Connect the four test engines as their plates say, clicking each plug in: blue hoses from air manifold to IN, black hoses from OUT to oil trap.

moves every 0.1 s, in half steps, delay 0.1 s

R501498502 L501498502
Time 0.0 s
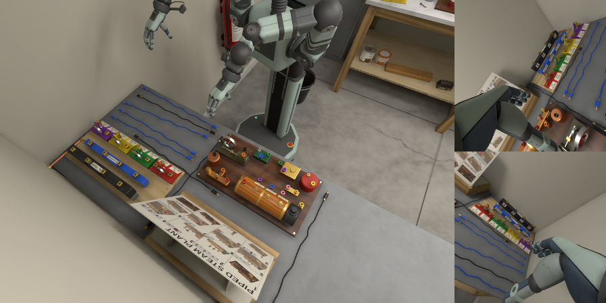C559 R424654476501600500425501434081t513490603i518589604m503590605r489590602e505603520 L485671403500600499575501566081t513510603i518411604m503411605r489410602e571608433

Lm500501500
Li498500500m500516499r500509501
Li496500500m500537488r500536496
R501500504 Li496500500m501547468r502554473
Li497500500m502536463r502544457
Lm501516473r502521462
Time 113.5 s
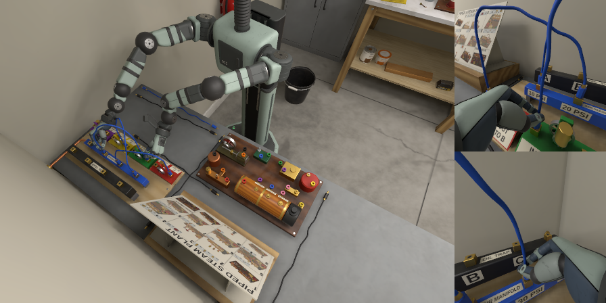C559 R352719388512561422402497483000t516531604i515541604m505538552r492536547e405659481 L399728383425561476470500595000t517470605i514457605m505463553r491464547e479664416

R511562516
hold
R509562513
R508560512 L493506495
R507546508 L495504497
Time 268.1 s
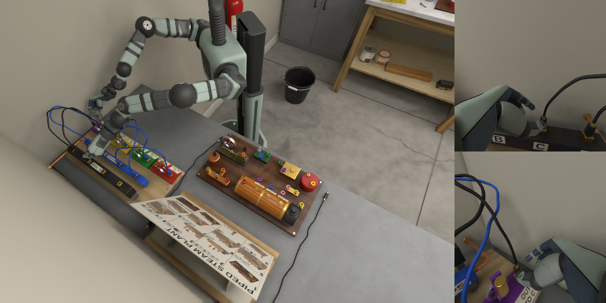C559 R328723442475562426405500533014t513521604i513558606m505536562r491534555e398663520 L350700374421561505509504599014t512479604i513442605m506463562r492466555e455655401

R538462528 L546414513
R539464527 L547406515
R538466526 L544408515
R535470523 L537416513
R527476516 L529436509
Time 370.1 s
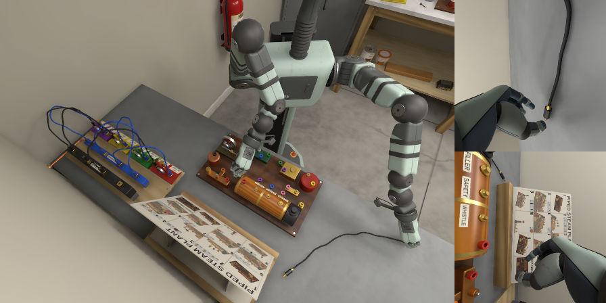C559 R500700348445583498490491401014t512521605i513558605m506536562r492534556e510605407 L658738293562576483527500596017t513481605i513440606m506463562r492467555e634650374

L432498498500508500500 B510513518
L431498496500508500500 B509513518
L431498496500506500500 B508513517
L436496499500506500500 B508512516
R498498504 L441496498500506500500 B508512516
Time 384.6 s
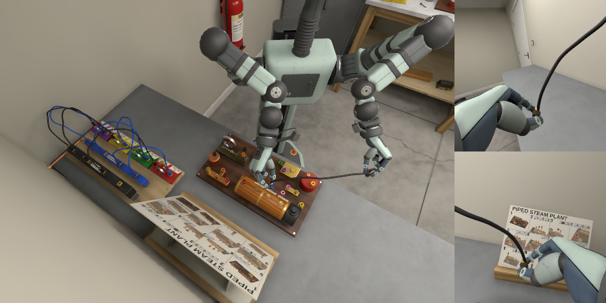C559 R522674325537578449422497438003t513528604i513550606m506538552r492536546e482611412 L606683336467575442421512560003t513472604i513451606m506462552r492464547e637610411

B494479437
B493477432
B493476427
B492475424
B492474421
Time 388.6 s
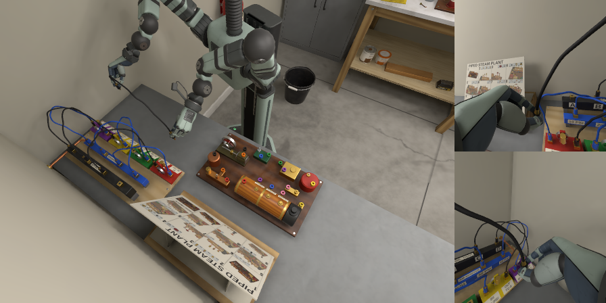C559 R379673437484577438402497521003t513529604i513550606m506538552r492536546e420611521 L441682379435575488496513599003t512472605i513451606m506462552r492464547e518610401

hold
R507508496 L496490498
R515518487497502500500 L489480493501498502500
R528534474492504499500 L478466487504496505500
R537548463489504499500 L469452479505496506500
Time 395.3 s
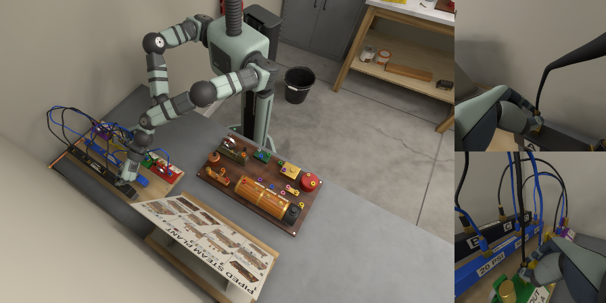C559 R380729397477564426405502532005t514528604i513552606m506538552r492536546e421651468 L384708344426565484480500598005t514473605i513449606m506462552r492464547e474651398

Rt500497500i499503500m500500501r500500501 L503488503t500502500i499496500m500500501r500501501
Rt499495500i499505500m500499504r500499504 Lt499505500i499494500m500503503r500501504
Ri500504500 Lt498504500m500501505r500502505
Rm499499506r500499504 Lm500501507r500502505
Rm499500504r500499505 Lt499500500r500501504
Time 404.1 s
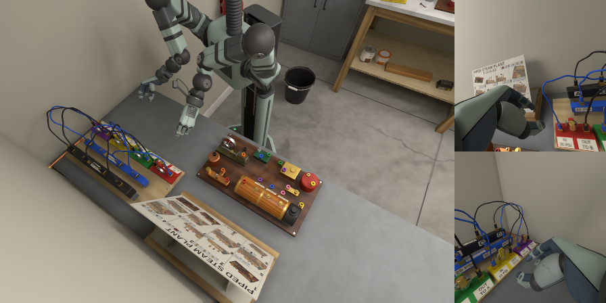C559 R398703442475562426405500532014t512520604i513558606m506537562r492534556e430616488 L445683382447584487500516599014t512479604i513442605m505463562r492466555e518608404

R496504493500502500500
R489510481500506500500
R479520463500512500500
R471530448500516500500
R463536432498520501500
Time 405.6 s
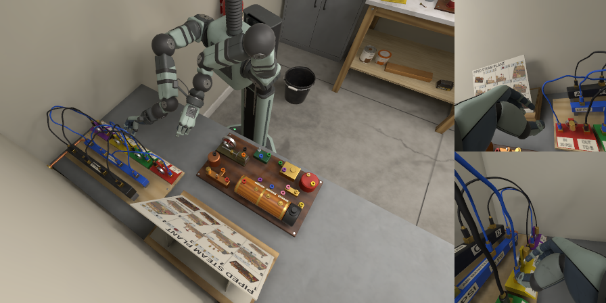C559 R377722407450562440423500564014t512521604i513558606m506537562r492534556e431649462 L446683382447584487500516599014t512479604i513442605m505463562r492466555e519607404

hold
R500498503i500498500
Rt501501500
Rt501507499i501492498m500500499r500500499
Rt501502501i500499500m499500500r500499500
R500500503t500503500i500495499r500500499
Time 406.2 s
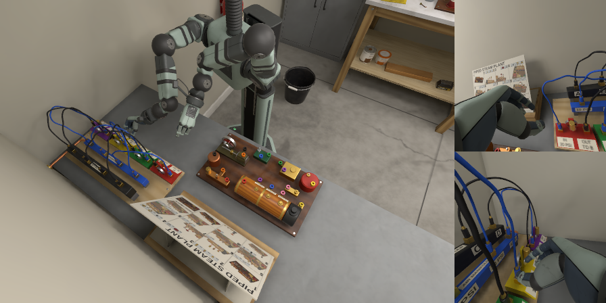C559 R377722407450562440423500563009t513524604i513553605m506537562r492534555e431649462 L446683382447584487500516599014t512479604i513442605m505463562r492466555e519607404

R493506498t501509498i501491498m500500498r500500498
R482514492t500499500i500502500m500500501r500501500e487528498
R471524485r500500501e480544498
R466530485e482548500
R477520491i499503501e487538498
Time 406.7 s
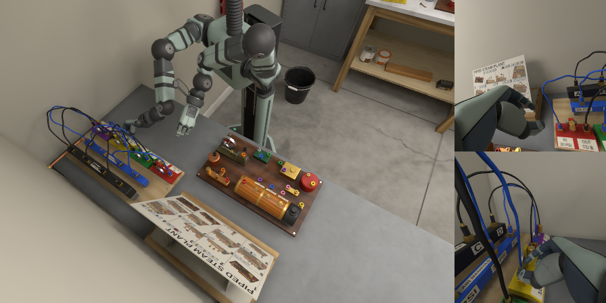C559 R373726405450562440423500564008t513525604i513554605m505537562r492534555e429654462 L446683382447584487500516599014t512479604i513442605m505463562r492466555e518607404

hold
hold
R503496503
Rt500502500i500497500
R500502503t500505500i501494500
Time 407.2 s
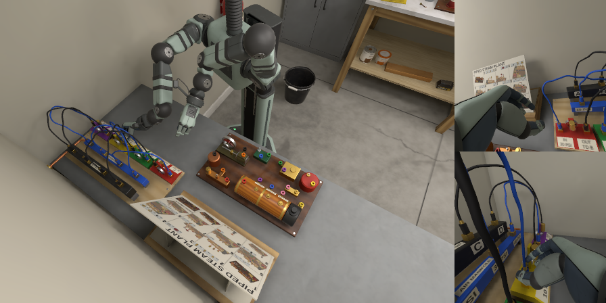C559 R371727404450562440423500564011t513523604i513555606m505537563r492534555e427658462 L446683382447584487500516599014t512479604i513442605m505463562r492466555e519607404

R498504504
Rt500504500i501494500
R501500504t499504500i500494500
Rt499504500i500494500
Rt500504500i500499499
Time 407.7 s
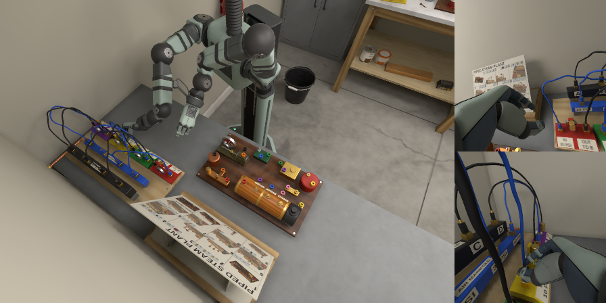C559 R370728404450562440423500564001t513529604i513548606m505537563r492534555e427658462 L446683382447584487500516599014t512479604i513442605m505463562r492466555e519607404

Rt500505500i500500499
R501502502t501501500i501496499
R501506502t501509497i502486496m500500499r500500499
R501508502t502516494i504480492m500500497r500500497
R504512502t502520492i504477490
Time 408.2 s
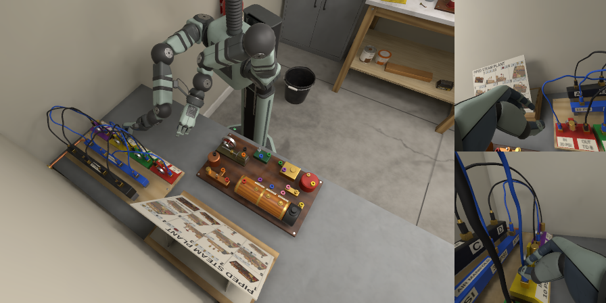C559 R370728404450562440423499564000t513531605i514545606m505537562r492534555e427659462 L446683383447584487500516599014t512479604i513442605m505463562r492466555e519607404

R504514502m500500497
Rm500500497r500500498
Rr500500498
Rm500500497r500500498
R503512500
R503514500m500500498r500500498
R504520502m500500498
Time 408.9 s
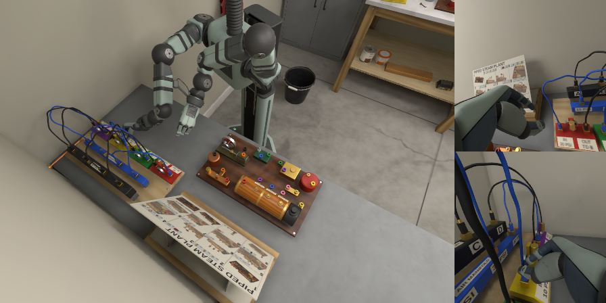C559 R370729404449561439423499564000t514531605i514545606m505537556r492534550e427659462 L446683383447584487500516599014t512479604i513442605m505463562r492466555e518608404

R506526500
R504528502m500500498r500501498
R504530502
R506530500
R507526499
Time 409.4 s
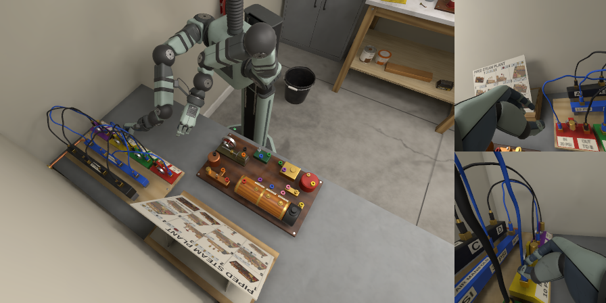C559 R370729404448560439423499564000t515531605i515545606m505537553r492535547e427661461 L446682383447584487500516599014t512479604i513442605m505463562r492466555e518608404

R506520498m500501499r500501499
R504514499
R504508502
R503504503
R501504502
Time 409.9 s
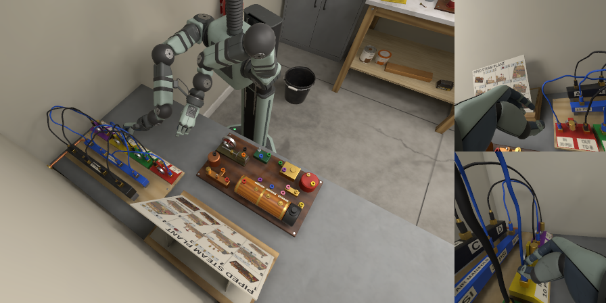C559 R370729404449561439423499564000t514531605i514545606m505538552r492536546e427660462 L445683382447584487500516599014t512479604i513442605m505463562r492466555e518608404

hold
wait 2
Rr500501500
Rt500513495i502486494m500499502r500500502
Rt499500498i500501498m500498506r500498506
Rt499491500i499511499m500499506r500499506
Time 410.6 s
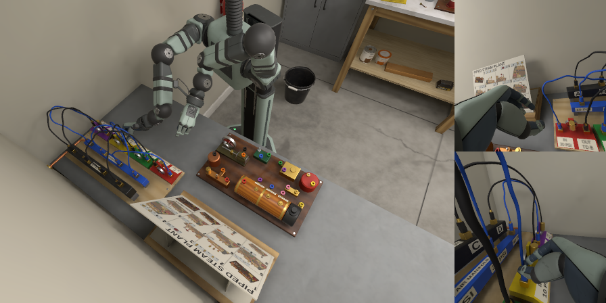C559 R370729404450562439423499564000t514531605i514545606m505538553r492536547e427659462 L446683382447584487500516599014t512479604i513442605m505463562r492466555e519608404

R503504503t498489500i499512499r500499505
Rt499490501i499513500m500500502r500499504
Rt499495500i499506500m500500502r500499503
Rt500499500i500501500
Rm500500502
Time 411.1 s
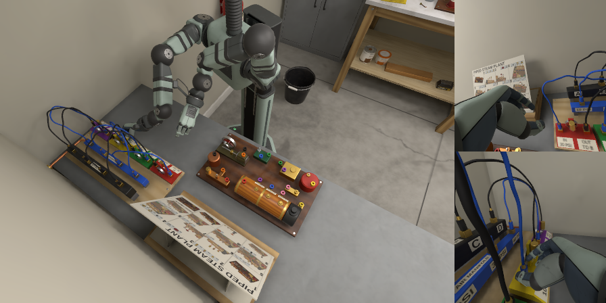C559 R371730404450562440423500563015t513521605i513559605m505536559r492534555e427659462 L445683382447584487500516599014t512479604i513442605m505463562r492466555e519607404

R501496504m500500502
R505494506
R512486511
R520478517
R526466525498498501500
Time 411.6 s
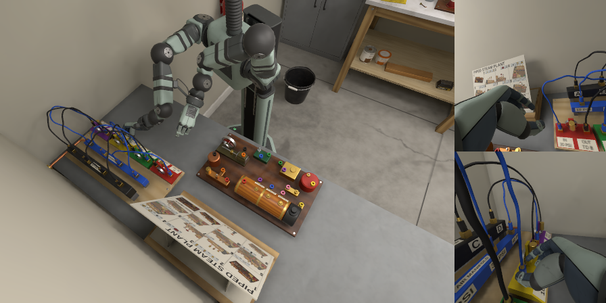C559 R372728405450562440423500563014t513521604i513558605m505536562r492534555e427657462 L445683382447584487500516599014t512479604i513442605m505463562r492466555e519607404

R531456534500496500500
R535444544500494500500
R537440553500490500500e500420534
R541440563500484500500e507410544
R543444571500482500500e515408551
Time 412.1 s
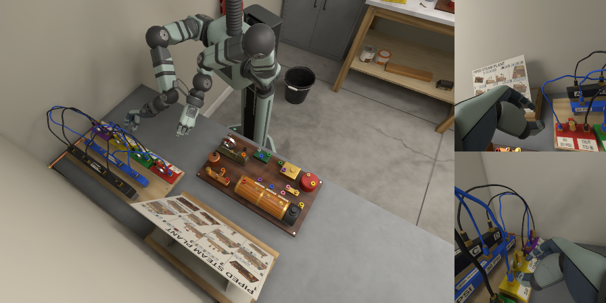C559 R381716414453562437419500559014t513521604i513558605m505536562r492534555e426641468 L445683382447584487500516599014t512479604i513442605m505463562r492466555e519607404

R545456580500480497500e517418551
R544468586502478499500e510432552
R542482580502480499500e511450543
R537490568502482499500e525460529
R526494549500486500500e523472517
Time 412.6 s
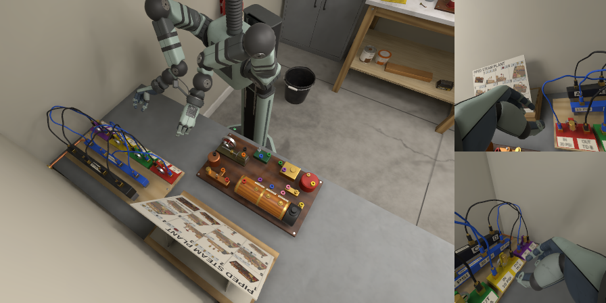C559 R393705434466562429410500543014t513521604i513558605m505536562r492534555e430621482 L446683383447584487500516599014t512479604i513442605m505463562r492466555e518608404

R518496530500492500500e509486511
R510498515502496499500
hold
hold
hold
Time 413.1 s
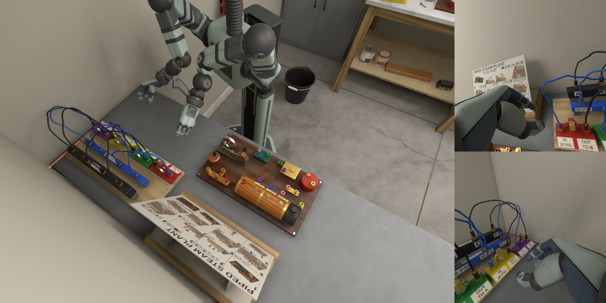C559 R397704441472562427407500536014t513521604i513558605m505536562r492534555e434616485 L445683382447584487500516599014t512479604i513442605m505463562r492466555e519608404

hold
hold
hold
hold
hold
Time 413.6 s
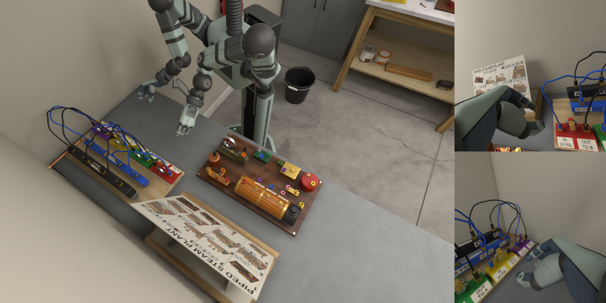C559 R397704441472562427407501537014t513521604i513558605m505536562r492534555e434616485 L446683382447584487500516599014t512479604i513442605m505463562r492466555e519608404

hold
hold
hold
hold
hold
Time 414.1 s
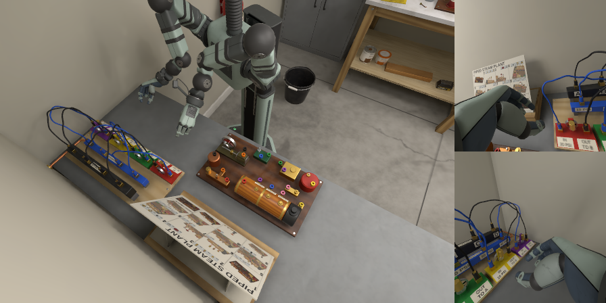C559 R397704441472563427407501537014t513521604i513558605m505536562r492534555e434616485 L445683382447584487500516599014t512479604i513442605m505463562r492466555e519608404

done
